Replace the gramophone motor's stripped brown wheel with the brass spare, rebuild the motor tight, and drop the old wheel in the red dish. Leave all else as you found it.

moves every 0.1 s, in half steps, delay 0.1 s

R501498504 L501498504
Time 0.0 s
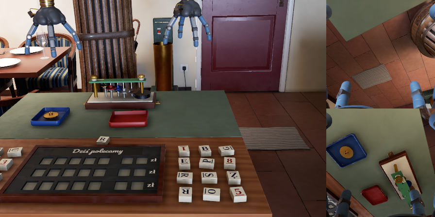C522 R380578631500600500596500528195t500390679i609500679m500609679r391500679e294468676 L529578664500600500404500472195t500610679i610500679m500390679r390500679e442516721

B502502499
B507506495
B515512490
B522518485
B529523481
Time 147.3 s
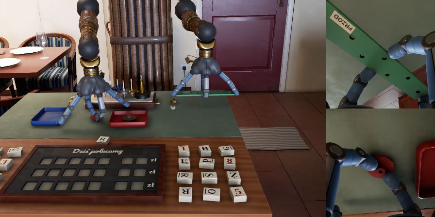C522 R429640581500600500557500418021t500479662i646500658m500520662r354500657e412541681 L545632615500600500505500600035t500530663i639500664m500475663r363500664e530551718

Rt500502501m500498501
Rt500504501m500496501
Rt500504500
Rt500505500m500495500
Rt500501500m500495500
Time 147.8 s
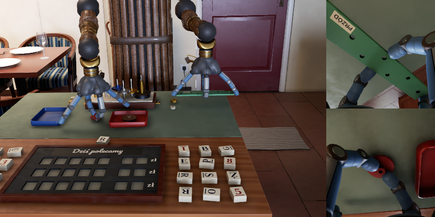C522 R429640581500600500557500418015t500483663i646500658m500517663r354500657e412541681 L545632615500600500505500600035t500530663i639500664m500475663r363500664e530551718

Rt500499500m500495500
Rt500501499m500498498r502500501
Rt500505497i497500503m500496496r505500504
Rt500507496i492500507m500495495r507500506
Ri491500508m500494495r508500506
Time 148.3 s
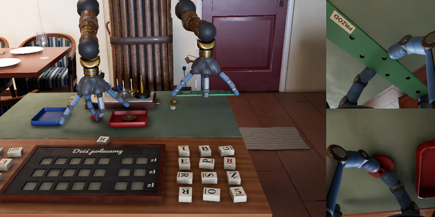C522 R429640582500600500557500418011t500484662i645500659m500515662r357500659e412541681 L545632615500600500505500600035t500530663i639500664m500475663r363500664e530551718

Ri491500507m500493495r508500506
Ri491500507r508500506
Ri492500505r508500505
R501496502i493500505r508500505
R501488502r508500505
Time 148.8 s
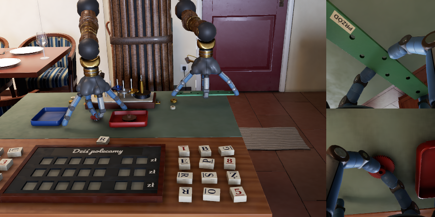C522 R429640582500600500557500418010t500485662i631500670m500515662r369500668e412541681 L545632615500600500505500600035t500530663i639500664m500475663r363500664e530551718

R499474504i495500503r508500505
R502454514500504500500i499500501r509500505
R507440527500506500500r509500504
R512430549500508500500i499500500r507500504
R515428567500510500500i500500499r505500502
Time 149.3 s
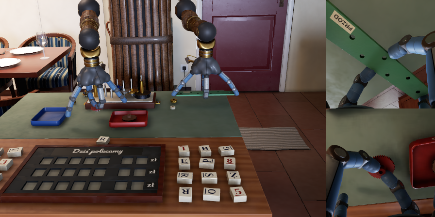C522 R430629586500600500554500416010t500485662i628500672m500515662r381500675e412543686 L545632615500600500505500600035t500530663i639500664m500475663r363500664e530551718

R519430578500510500500
R520434582502510499500i496500502
R521442584503512501500i493500504
R521448586503512501500
R521458584502510499500
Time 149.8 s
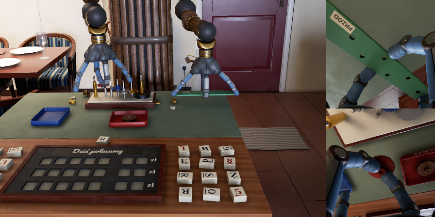C522 R436611607500600499545499411010t500485662i622500674m500515662r385500677e411549707 L545632615500600500505500600035t500530663i639500664m500475663r363500664e530551718

R519470578502508499500
R515492567502506499500
R512512551502506499500
R507516529
R501510510
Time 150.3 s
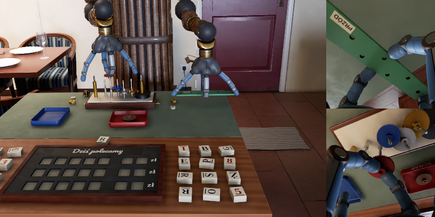C522 R440608624500600500539500408010t500485662i620500676m500515662r385500677e411551723 L545632615500600500505500600035t500530663i639500664m500475663r363500664e530551718

R499504503
hold
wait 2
R501500502
R501502502
R499506503 Lm500525480
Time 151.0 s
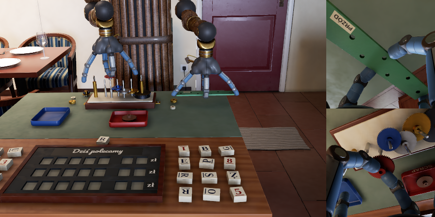C522 R440609624500600500539500408010t500485662i620500676m500515662r385500677e410551724 L545632615500600500505500600035t500530663i639500664m500475663r363500664e530551718

R499508503
R499508503
R499506503
hold
hold
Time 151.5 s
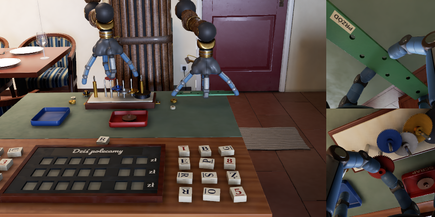C522 R440612625500600500539500408010t500485662i620500676m500515662r385500677e410551724 L545632615500600500505500600035t500530663i639500664m500475662r363500664e530551718

hold
R499514503
R499530503
R499538503
R501536502
